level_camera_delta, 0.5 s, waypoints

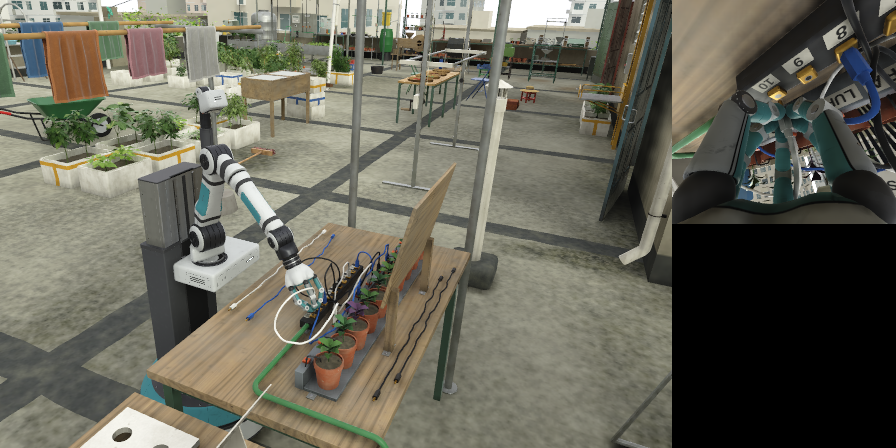R -50 913 1392, 44 84 -32, 77 -54 -35, 10, tips 0 -12 141, 12 0 145, 9 10 143, -9 9 143, -11 -2 145. Base. Camera 983, 1 40 92, 100 -3 0

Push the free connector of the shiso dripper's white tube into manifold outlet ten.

R501518500500500500521t500526478i455511449m475468459r525468458l544512450 B500500500
